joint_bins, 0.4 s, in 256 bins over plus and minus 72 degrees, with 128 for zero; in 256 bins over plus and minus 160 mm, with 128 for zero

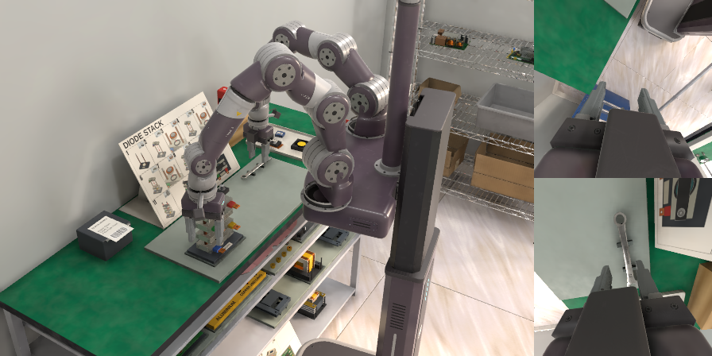R joints 15 48 29 83 0 20 -94, 459 -293 74, 0 0 -100, 98 -19 0, 45. L joints 41 4 31 109 0 36 -120, 299 400 273, -1 0 -100, -98 -20 1, 60. Torso joints 836. Base. Camera -354 1568 1324, 32 -77 -55, -92 -39 0

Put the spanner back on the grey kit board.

128 94 133 158 128 127 128 122 128 128 128 128 128 128 128 162 128 128 128 128
